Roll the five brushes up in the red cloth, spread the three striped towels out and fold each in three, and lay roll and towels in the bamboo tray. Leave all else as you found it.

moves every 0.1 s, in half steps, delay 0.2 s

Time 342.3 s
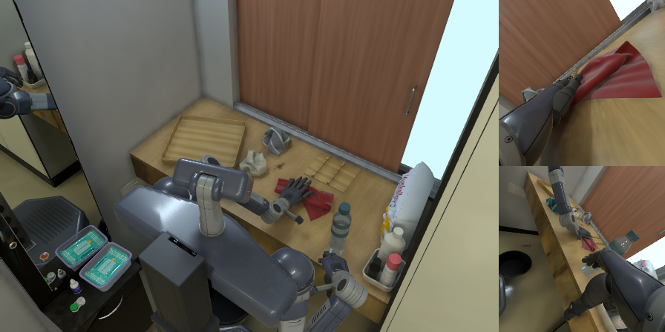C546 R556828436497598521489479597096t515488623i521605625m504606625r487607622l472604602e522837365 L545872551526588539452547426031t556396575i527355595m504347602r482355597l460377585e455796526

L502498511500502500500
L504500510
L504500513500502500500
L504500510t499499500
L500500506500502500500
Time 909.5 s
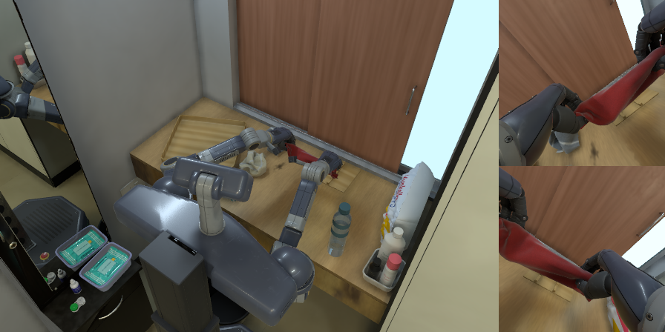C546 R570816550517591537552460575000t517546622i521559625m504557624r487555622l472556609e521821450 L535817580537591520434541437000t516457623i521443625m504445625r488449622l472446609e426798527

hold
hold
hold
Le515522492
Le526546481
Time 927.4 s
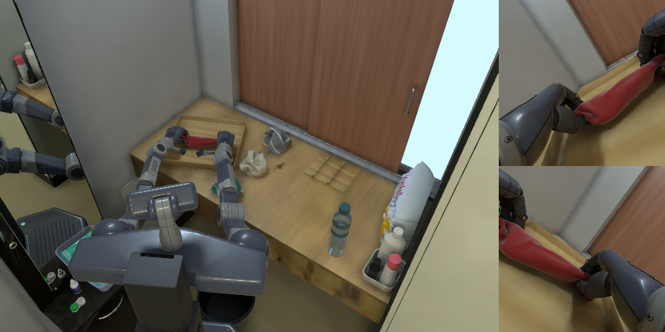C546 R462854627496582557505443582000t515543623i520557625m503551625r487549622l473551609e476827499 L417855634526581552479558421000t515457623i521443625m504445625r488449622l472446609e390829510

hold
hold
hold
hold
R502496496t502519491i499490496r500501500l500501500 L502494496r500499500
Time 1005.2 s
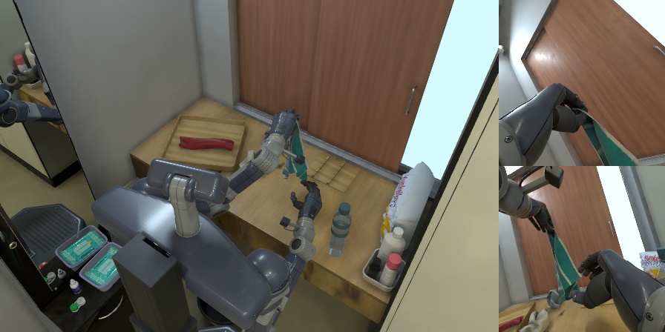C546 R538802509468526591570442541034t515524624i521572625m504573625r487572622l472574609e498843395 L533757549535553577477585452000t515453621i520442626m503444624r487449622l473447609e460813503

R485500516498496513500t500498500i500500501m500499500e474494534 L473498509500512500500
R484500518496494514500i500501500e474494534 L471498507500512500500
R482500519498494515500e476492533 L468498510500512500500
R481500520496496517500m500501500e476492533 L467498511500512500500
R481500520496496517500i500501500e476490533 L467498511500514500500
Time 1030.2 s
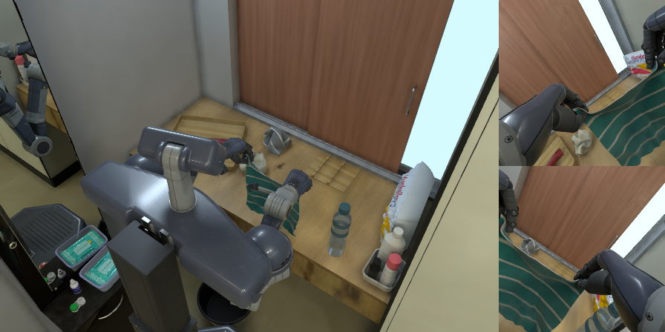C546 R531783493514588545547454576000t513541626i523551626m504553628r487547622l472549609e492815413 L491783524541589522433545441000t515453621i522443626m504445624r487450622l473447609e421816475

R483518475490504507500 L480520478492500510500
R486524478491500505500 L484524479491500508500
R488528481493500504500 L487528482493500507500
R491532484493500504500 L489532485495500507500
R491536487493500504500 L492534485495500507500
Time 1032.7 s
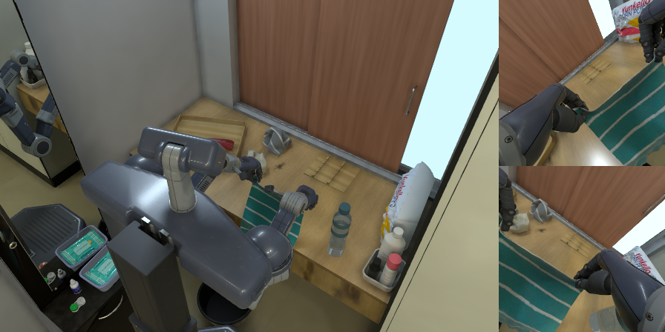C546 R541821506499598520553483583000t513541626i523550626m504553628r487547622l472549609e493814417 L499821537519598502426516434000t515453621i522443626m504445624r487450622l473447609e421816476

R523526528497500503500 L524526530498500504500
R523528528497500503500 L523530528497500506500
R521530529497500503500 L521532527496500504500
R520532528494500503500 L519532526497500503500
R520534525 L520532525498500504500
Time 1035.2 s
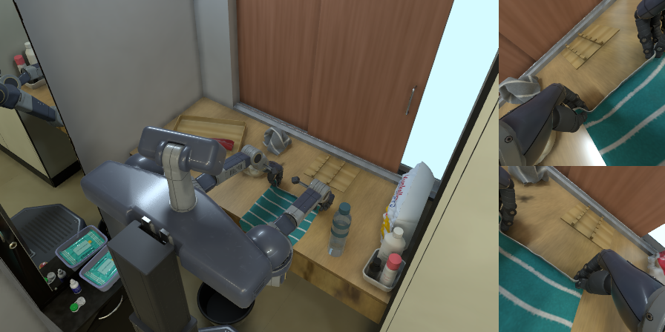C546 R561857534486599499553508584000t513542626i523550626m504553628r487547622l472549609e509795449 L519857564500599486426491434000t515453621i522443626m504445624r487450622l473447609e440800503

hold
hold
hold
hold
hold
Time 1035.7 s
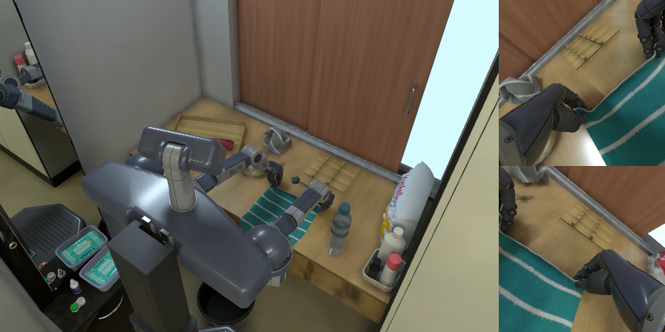C546 R561857534486599499553508584000t513542626i523550626m504553628r487547622l472549609e509795449 L519857564500599486426491434000t515453622i522443626m504445624r487450622l473448609e440800503

R506500503509500495500 L504498504507502493500
R509500510516500491500 L508498512512502486500
R508498509516500491500 L508498512512500486500
R507498507515500492500 L507498507511498488500
R507498507512500492500 L507498507509500489500
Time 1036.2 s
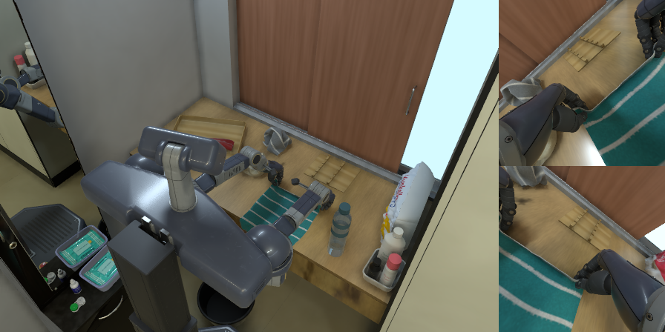C546 R562857536491599506554500584000t513542626i523550626m504553628r487546622l472549609e508797447 L521857566506599492425499434000t515453622i522443626m504445624r487450622l473448609e439801502

R507498507510500493500 L505498506508500490500
R503500503507500496500 L503498503506500495500
Rt504525491i497487494m501488494
Rt503518494i497490496m501490495 L499498499
hold
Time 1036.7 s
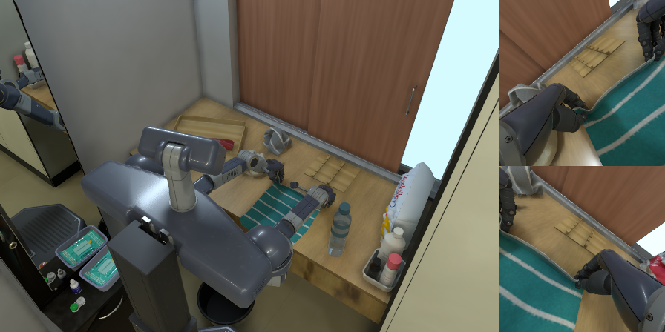C546 R564857538496599515553490584000t513542626i523550626m504553628r487546622l472549609e508799445 L522857568514599498425509434000t515453622i522443626m504444624r487450622l473448609e438803500

hold
hold
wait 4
R496482493501500499500 L495482491501500499500
R491466487503500497500 L489466485503500497500
R487460482506500497500 L488460481503500494500
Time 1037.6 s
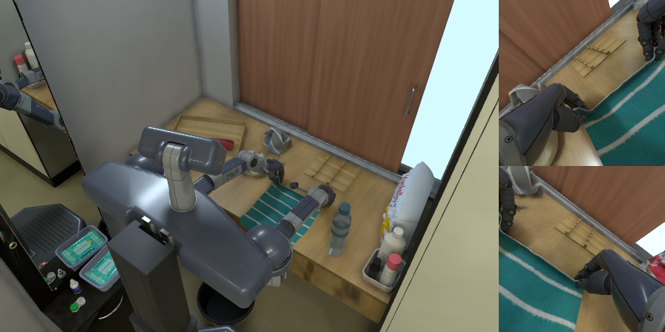C546 R564856537497599515553489584000t513541626i521551626m504553628r487546622l472549609e507800444 L522856568514599499425510434000t515453622i522443626m504445624r487450622l473448609e437803500

R486460478 L487460480
R486460478503500497500 L486460478503500497500
R486462478t504521493i499488495 L486462478
R484462477503500500500t504524492i498487495m500489495e479508486 L484462477501500499500e482508489
R483462475504500499500t504521493i498488496 L483462475501500499500
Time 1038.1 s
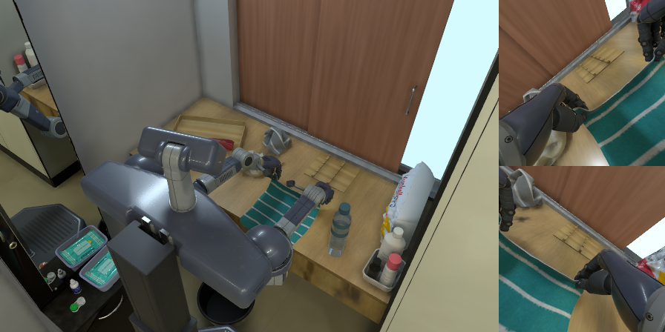C546 R560846533499598518553485583000t513541626i521551626m504553628r487546622l472549609e502803440 L519846563518598502426514434000t515453622i522443626m504445624r487450622l473448609e432807495

R481462474t503519494i498489496m501490495 L481462474501500499500
R481462474501500499500t505522492i499487495m502489494 L481462474503500497500
R480462472501500499500t505525491i499486494 L481462474
R482464471503500497500t504523492i499488495 L482462471502500496500
R482464471504500499500t504520494i499490496m502490495 L480462472
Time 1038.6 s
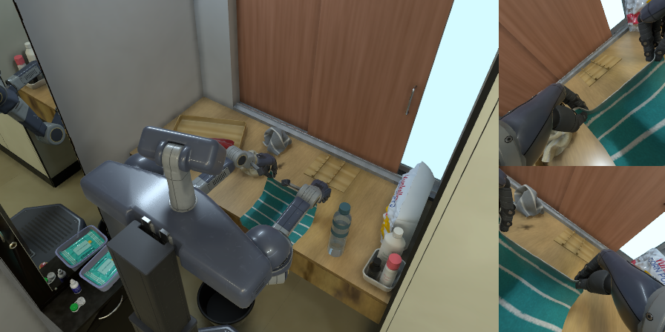C546 R555835526501598521553482583000t512541626i521550626m502553628r487546622l472549609e496807432 L514835556520598504426517435000t515453622i522443626m504445624r487450622l473448609e427811489

R480464472504500499500t504518494m502491496 L480464472503500497500
R480464472503500497500 L480464472503502497500
R480468469503500497500 L479466471503502497500
R480470469504498499500 L479468471503500497500
R479472471504498499500t504519493m502490495 L480472469503500497500
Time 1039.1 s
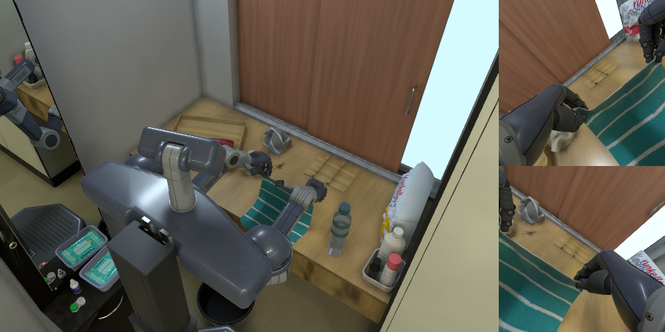C546 R550825518503597525553477582000t512541626i523549625m503553628r487546622l472549609e494811425 L508825549523597507427522436000t515453622i522443626m504445624r487450622l473448609e424814483

R479474468503500497500t504518494 L480474469503500497500
R479476468503500497500 L477476469503500497500
R476476468504500499500t503519494 L476476468502500496500
R475480466504500499500 L475478466502500496500
R475486463504500496500 L475484463504500496500
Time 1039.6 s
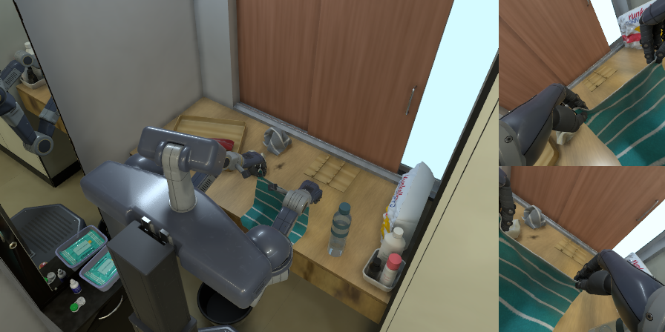C546 R544818510505596529552473581000t513541626i523549625m504553628r487546622l472549609e494814416 L502818541526596509428526436000t515453622i522443626m504445624r487450622l473448609e421816475

R475492463504500496500t504522492i497490496m501489495 L475492463506500495500
R479500468506500497500t503520493i497491496m501490495 L478500466504500496500
R482506471t504522493i498489496m501489495 L480506472503500497500
R484512477501500499500t504520493i499490496m500490495 L483512478
R484516479501500499500t504519494i499492497 L485514481501500499500
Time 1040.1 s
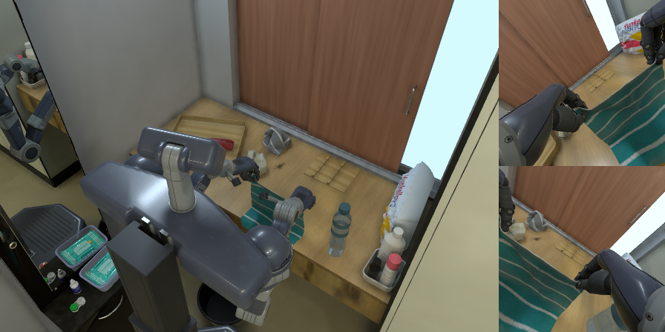C546 R538817502508594533551468580000t512541626i521549625m504553628r487546622l472549609e498817401 L496817532530594513429532437000t515453622i522443626m504445624r487450622l473448609e419818461

R484518479501500499500 L485516481
R484518477504500499500 L484520477503500497500
R483522475 L483522475
R481526474503498497500 L481524474503500497500
R481528474503500497500t505519494 L479526473502500496500
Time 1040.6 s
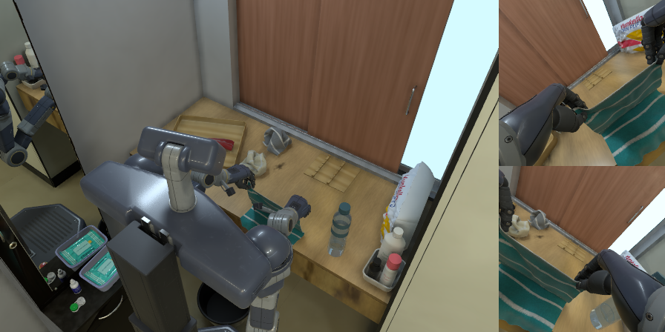C546 R533822496509593535551465579000t511541626i521549625m502553628r487546622l472549609e505818387 L492822527532594515430534437000t515453622i522443626m504445624r487450622l473448609e417817447

R481528474504500499500e547486447 L480528475502500496500
R483526475 L483526478
R486524478 L484524479
R485522481 L486522478e502486460
R485520481 L485520481
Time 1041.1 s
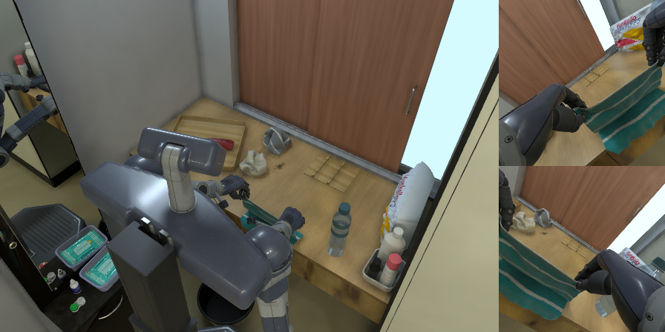C546 R529829490510592538550462578000t511541626i521549625m502553628r487546622l472549609e515815376 L487828521534593516430537438000t515453622i522443626m504445624r487450622l473448609e416814434

R487518482 L487518482
R488518484 L487518482
R492512488 L491512490
hold
L499500499
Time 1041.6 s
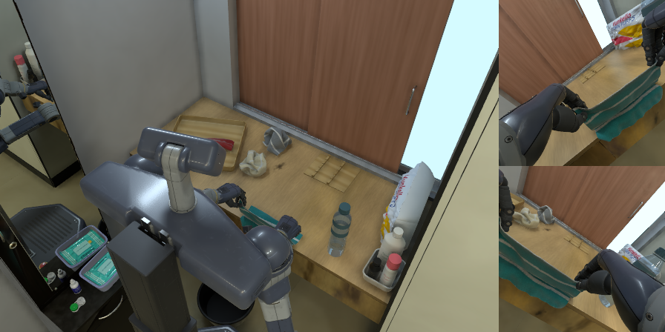C546 R526834486510592538550462578000t511541626i521549625m502553628r487546622l472549609e519812369 L484834516534593516430536438000t515453622i522443626m504445624r487450622l473448609e416810425

hold
L499498499
hold
hold
L497498500
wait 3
R493504490 L493504493
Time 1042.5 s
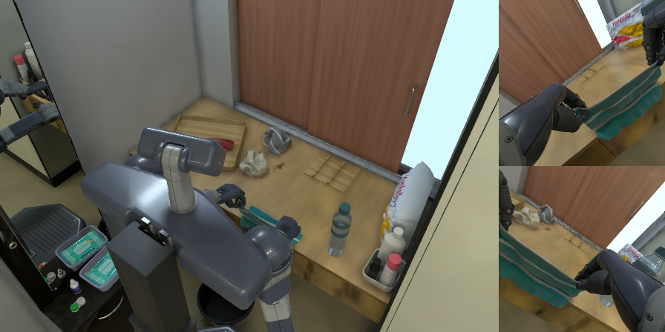C546 R526834486510592538550463578000t511541626i521549625m502553628r487546622l472549609e519812369 L484834516534593516430536438000t515453622i522443626m504445624r487450622l473448609e416810425

R488508484497500500500 L489508485
R488510484 L487512482500500503500
R489514485499500501500 L488514487498500504500
R495518491494500503500 L493516493496500504500e489500502
R499518499490500507500 L497518497493500507500e488508516
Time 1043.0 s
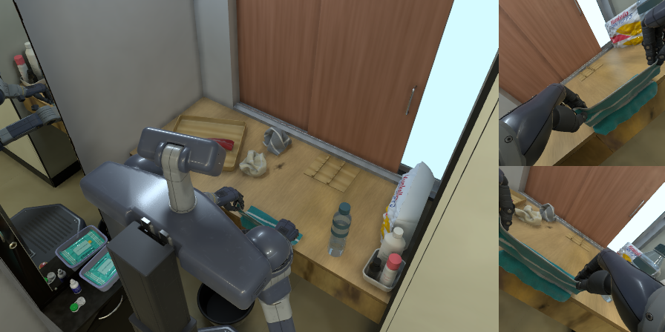C546 R523837483510593536550464579000t511541626i521549625m502553628r487546622l472549609e521811367 L482837513533593515430535438000t515453622i522443626m504445624r487450622l473448609e415808421

R501516504488500508500 L501516504491500511500
R505514509488500508500 L507516510491500511500
R509514513490500507500 L511514515491500511500
R512514516487500506500t505520493i499490496 L512514516491500511500
R516514521485500508500t505519494i499491496 L513514520489500512500
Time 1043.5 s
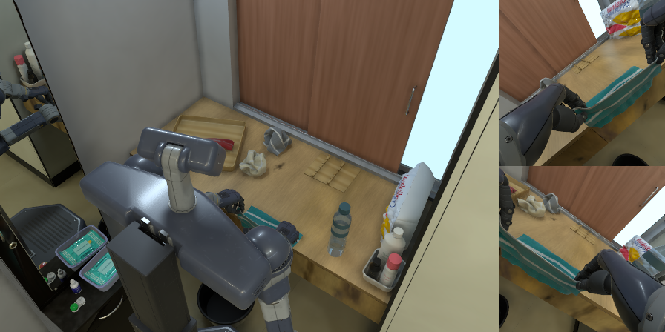C546 R524841484504596528552474581000t511541626i521549625m502553628r487546622l472549609e519813370 L482841514526596508427525436000t515453622i522443626m504445624r487450622l473448609e414811426

R516514523484500509500 L516514523488500514500
R517514525484500509500t505520494i499490496 L517516525487500515500
R519516526482500510500t505522492i499488495m502490495 L520518525487500515500
R520516528482500510500t505518494i500490496 L520516525487500515500
R520516528484500512500t505519494 L519516526486500518500
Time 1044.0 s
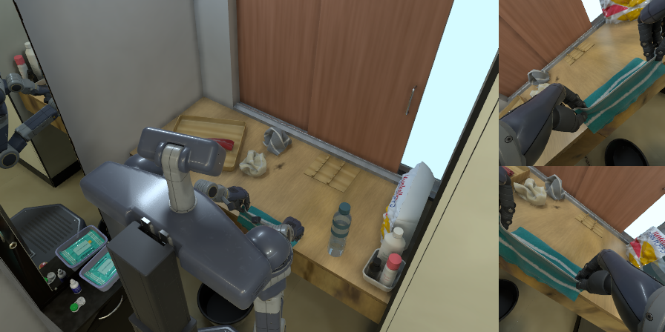C546 R529847490494599511554494584000t511541626i520550626m502553628r487546622l472549609e505818388 L487846521511599496425506434000t515453622i522443626m504445624r487450622l473448609e417817447

R520518525481500512500t505518494e447492591 L520518525486500518500
R519518524481500512500 L519518524485500516500
R514516522482500510500t504519494 L516516521487500515500
R515514519484500509500t504522492i497489495 L515514519488500514500
R513514515485500508500t504520494i497490496 L515514516489500512500
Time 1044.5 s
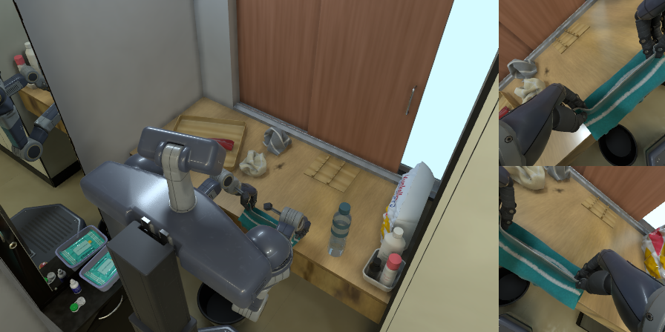C546 R533852497483599495553513583000t513541626i523550625m503552628r487546622l472549609e494816407 L492851527497598483426486434000t515453622i522443626m504445624r487450622l473448609e420818465

R512512513488500508500t504518494m501491496 L512512513489500512500
R508504509493500504500 L507506507
Ri499490496
R499498496500500500500
hold
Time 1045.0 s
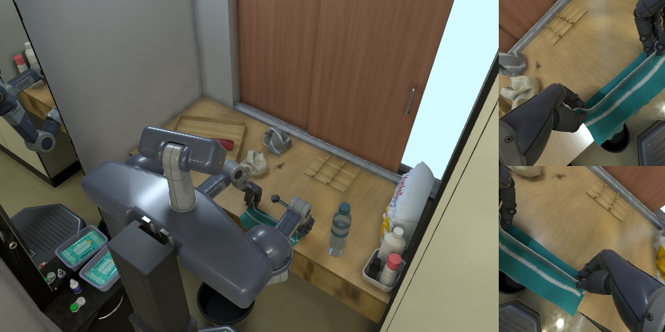C546 R536854500477596484552526581000t512541626i521550626m502552628r487546622l472549609e492812423 L494854531487596474428473436000t515453622i522443626m504445624r487450622l473448609e424815478

hold
hold
R507502502501500499500 L507502505
R511504506503500497500t504513496i499494498m502495497r500503500l500503500 L512504511503500497500t502489495i498512495m500503498r500498500l499498500
R510504508506500497500t503501498i499504500m501503498r500510501l499508500 L512504511506500495500t500502500i499504498m500499500r500493500l500495500
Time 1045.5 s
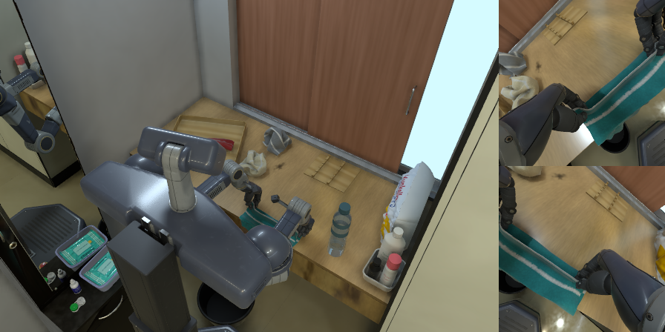C546 R536855500477596485552525582000t512542626i522550626m502552628r487546622l472549609e493812423 L495855531488596475428474436000t515453622i522443626m504445624r487450622l473448609e424815479

R508504506509500495500t503502499i499500500m501499498r500505500l500504500 L508504506506500495500t500511503i499499499m500497501r500492500l499492500
R506502503510500493500t503493499i499509500m501508499r501507500l499509500 L506502503507500493500t500517503i500494499m500492501r500492499l500492500
R504500504510500493500t503498499i500508501m501502499r500502499l501502500 L504500504509500489500t500515503i500496500m500495501r500495500l500494500
R504498504512500492500t503489499i499514498m501510499r500510500l500509500 L504498504511500488500t500512501i500492500m500493500r500492500l500493500
R503498506512500492500t500497500i500503499m500501500r500503500l501502500 L506498503509500489500t500504500i500497500m500497500r500495501
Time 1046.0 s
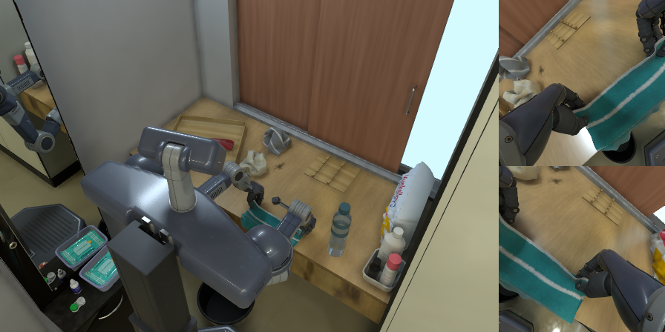C546 R539856503481598491553518583002t514538625i521554626m504556626r488554622l472557609e493812421 L497856534493598480427481435010t515465624i521440625m504440625r487441621l472439609e424815478

R503498506512500492500t500491500i500507499m500509500r500509500l500509500 L505496506509500489500t500505500i500494500m500494500r500493500l500492500
R505496506513500494500t499496500i500502500m500504500r500505500l500505500 L505496506509500489500t500502500i500497500m500497500r500497500l500496500
R507496507513500494500t500491500i500509500m500510500r500509500l500511500 L505496506510500491500t500505500i500494500m500494500r500494500l500494500
R505496509512500492500t500497500i500502500m500503500r500504500l500504500 L508496506510500491500t500503500i500497500m500497500r500497500l500497500
R505494506512500492500t500492500i500507500m500508500r500508500l500508500 L508494506509500489500t500506500i500495500m500495500r500494500l500494500
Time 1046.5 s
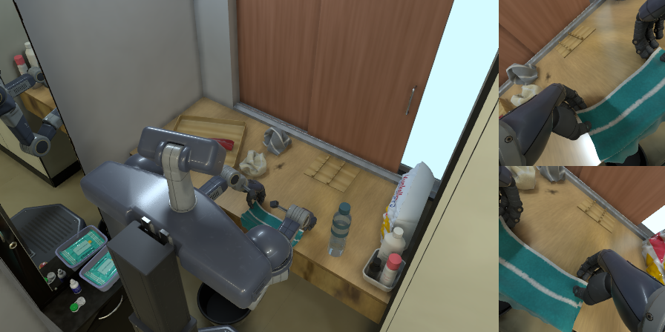C546 R541855506489599503554503584023t515528624i521566625m504565625r487566622l472568610e494815415 L500855536504599490425496434027t515474625i521432625m504432625r487432622l473430609e422817472

R504490504512500492500t500497500i500502500m500503500r500504500l500503500 L505490506509500489500t500503500r500497500l500497500
R501482501513500494500t500489500i500511500m500511500r500511500l500510500 L501482501509500489500t500509500i500491500m500491500r500491500l500491500
R497476494513500494500l500508500 L497476494509500489500
R493474490513500491500 L493472490511500488500
R492476488513500491500 L494474487511500488500
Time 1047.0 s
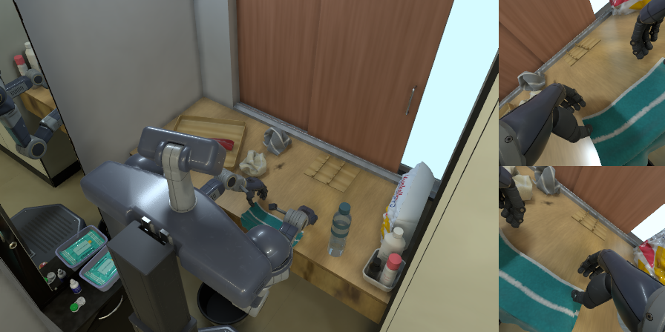C546 R542852507496599515553490584045t515517624i521577625m504577626r487578622l472579610e495816409 L501852538514599498425509434046t515483625i521423625m504422625r487422622l473420610e420817468

R495484491 L495484491
L497496497501500499500
R500500500
hold
hold
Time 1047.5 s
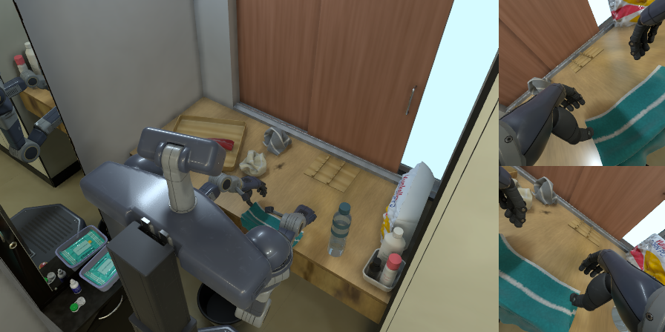C546 R541848506500598520553483583050t515514624i521579625m504580626r487580622l472581610e496817403 L500848536519598503426516435050t515485625i521421625m504421625r487420622l473418609e419818463

hold
L499498496
hold
L500498497
hold
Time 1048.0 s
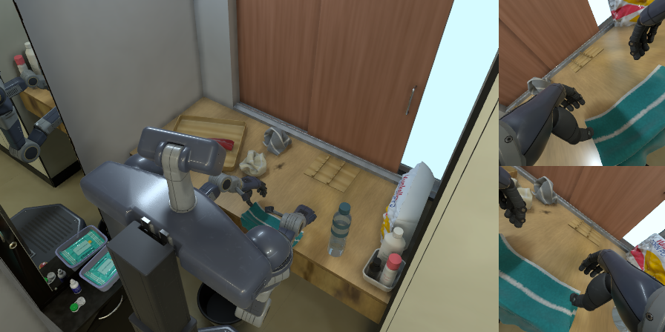C546 R541848506500598520553483583050t515514624i521579625m504580626r487580622l472581610e496817403 L500848536519598503426516435050t515485625i521421625m504421625r487420622l473418609e419818463

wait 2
R491492487510500493500t500496500i500503500m500503500r500504500l500504499 L492492485509496492500t500504500i500496500m500497500r500496500l500496500
R484484477518500487500 L484484474516492485500
R479482468519498485500t500497500i500503500 L479482465516492482500m500497500
R478484466519498485500 L479484465516492482500
R477490469519498485500 L478490466516490482500
R477494469519498485500e560482432 L478494466516492482500
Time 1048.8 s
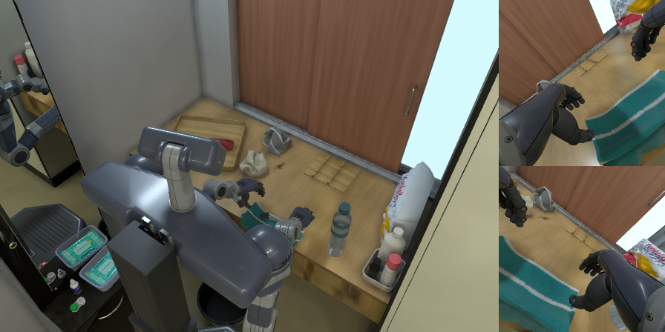C546 R538845501509594532550468581057t515511624i521582625m504582626r487583622l472585609e506817386 L497845531529595514432531434057t515489625i521417625m504418625r487417622l473414609e416817445

R476500468520500487500 L478498466518496484500
R475504469522500488500 L478504466518498484500
R477508469518500490500 L477508469516500485500
R480510472516500491500 L480510472515500487500e438484491
R483510478515500492500 L481512476511500488500
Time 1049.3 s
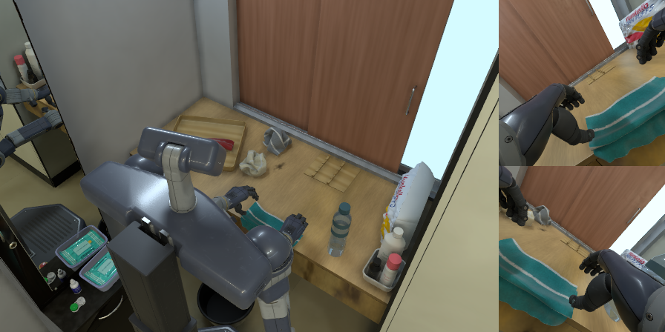C546 R533844494520586548544449574057t515511624i521583625m504582625r487583622l472585609e517813372 L493844523542586530441550436057t515489625i521417625m504417625r487417622l473414609e410812430

R488508484512500495500 L483512478506500492500
R491504490507500496500 L490508482504500496500
R492504491506500497500 L493504493504500496500e434490565
R493504490506500497500 L495504494504500496500e444490567
R493504490504500496500 L495506491506500497500e461488549
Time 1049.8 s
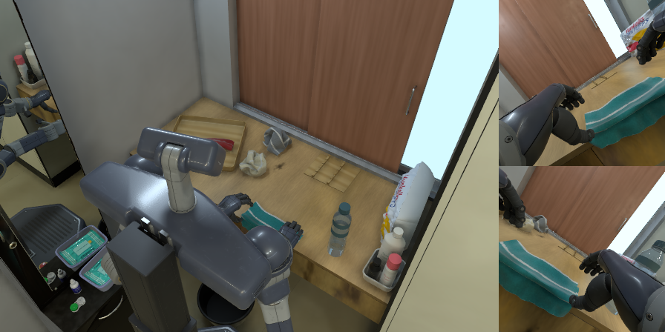C546 R528846489525578558540437567057t515511624i521583625m504582625r487583622l472585609e519810365 L488846518549578538447561442057t515489625i521417625m504417625r487417622l473414609e386807440

R493504490504500496500 L493504490504498496500e470488538
R493502490506500497500 L495500488506500495500e476490533
Le486494518
hold
hold
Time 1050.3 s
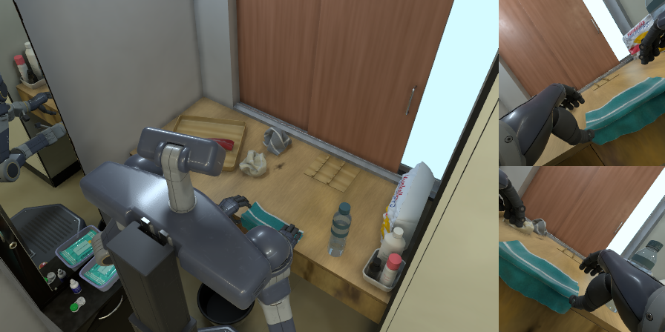C546 R527847487527574561538433564057t515511624i521583625m504582626r487583622l472585609e521810364 L487847516552575542449566444057t515489625i521417625m504417625r487417622l473414609e379805450

hold
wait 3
R499500501
L499498499
hold
hold
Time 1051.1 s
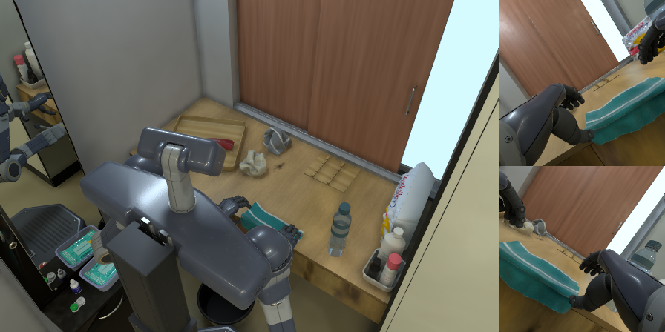C546 R527847487527574561538433564057t515511624i521583625m504582625r487583622l472585609e521810364 L487847516552575542449566445057t515489625i521417625m504417625r487417622l473414609e378805450

R497510494506500495500t500495500i500505500m500506500r500505500l500505500 L499512496504500496500t500505500i500496500m500495500r500496500l500497500
R495520491512500492500t500491500i500509500m500509500r500509500l501508499 L498522489509500492500
R492524491513500494500 L499522487512500489500r500496500l500497500
R490524492513500494500 L499522487512500489500m500499500
R492524494515500492500m500502500l500501500 L499524487512500489500
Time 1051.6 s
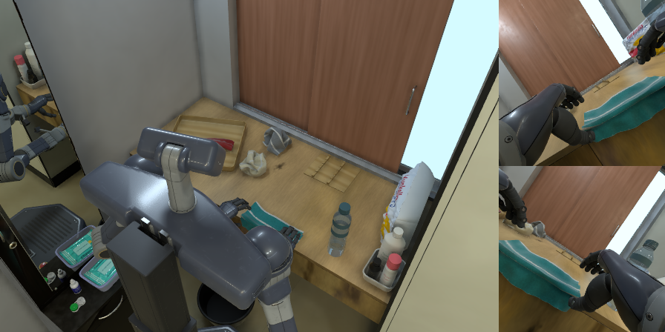C546 R526851486531569566535428559072t515504624i521590625m504590626r487591622l473593608e522810365 L486850515556569546453572449066t515494625i521413625m504413625r487413622l473411609e377804457

R495524494515500492500 L499522487512500489500
R496524496512500492500 L500522492510500491500
R497526497510500493500 L499522496509500492500
R500526500510500493500 L499520499509500492500
R500526500510500493500 L499518499509500492500
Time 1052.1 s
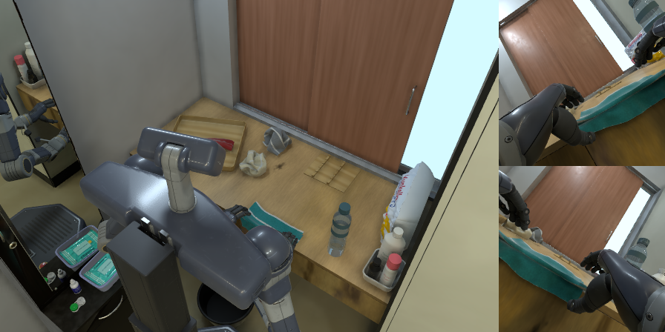C546 R525857485535558574530419550075t515502624i521592625m504592626r487592622l473593608e522812370 L487856513562559552460581457066t515494625i521413625m504413625r487412622l473412610e381807462

R501524501509500495500 L500518500509500492500
R504520504509500495500 L501516501507500493500
R505514509506500497500 L505510506504500496500
R508508512 L508506512501500499500
R511502515 L511502512
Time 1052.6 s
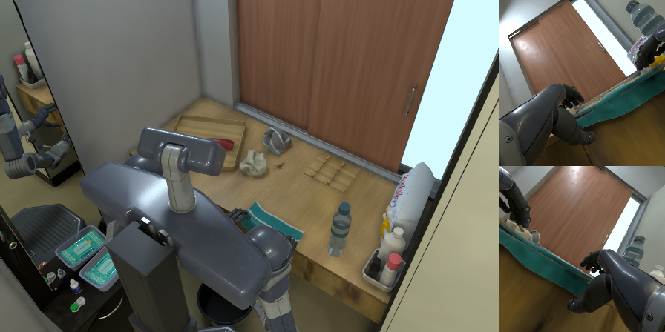C546 R526863487538550578526413543075t515502624i521592625m504592626r487592622l473593608e518815377 L487861514565551556466586463066t515494625i521413625m504413625r487412622l473412610e386810463

R512500516 L511500515e510504508
R513500518 L512500516
R512498516t500502500i500498500m500497500r500498500l500499500 L511498515t500497500i500502500m500503500r500503500l499501500
R505494506t500507501i500496501m500498500 L504492507t501495500i500504500m500502500
R497490494t500503500i500496500m500497500r500497500l500498501 L499490499t500498500m500503500r500503500
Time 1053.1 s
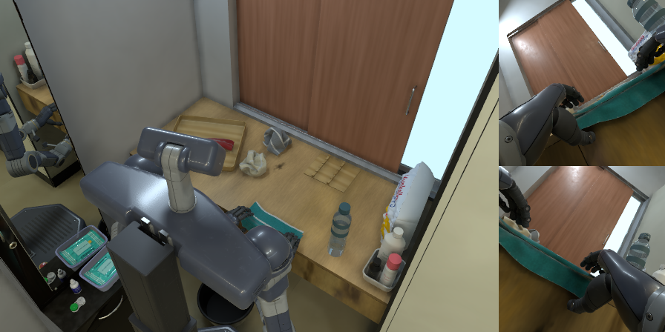C546 R529864492537550578526413543074t515502624i521591625m504592626r487592622l473592608e515816379 L491861518566550556466586463066t515494625i521413625m504413625r487412622l473413610e390811464

R492488485t500504500m500499500r500496500l499500500 L495490491t500501500i500501500m500501500r500503500l500500499
R490488482t500510500i500495500m500497500r500494500l499498500 L492490488t500494500i500504500m500503500r500507500l499503499
R490488482t500500499i501500500m500499500r500495500 L493490490t500498500m500503500r500503500l499496498
R488486484t500506500i500495500m500497500r500494500l500495500 L493492493t500496500i500505500m500505500r500505500l499501498
R492484488t500500499i500497500m500497500r500497500l500498500 L495494494t500496500i500504500m500505500
